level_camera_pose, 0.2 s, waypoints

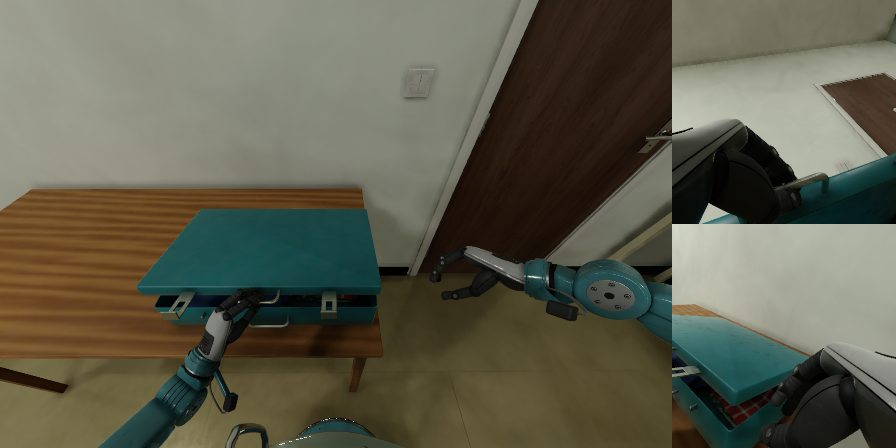R 212 424 243, -59 81 -6, -34 -17 93, 21, tips 15 29 125, 21 64 126, 4 64 125. L -171 491 249, 59 18 79, 1 97 -23, 0, tips 15 -41 123, 21 -51 124, 4 -49 123. Base. Head 0 46. Camera 677, 0 72 70, 100 0 0
R553606311441581494466483593021t500500500i500500500m500500500 L457623312559518579501597477000t500500500i500500500m500500500 B500500500 E500500

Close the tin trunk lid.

R553606311441581493466483593021t500500499 L457627311559517579501598479000t503486495i499506497m500501500
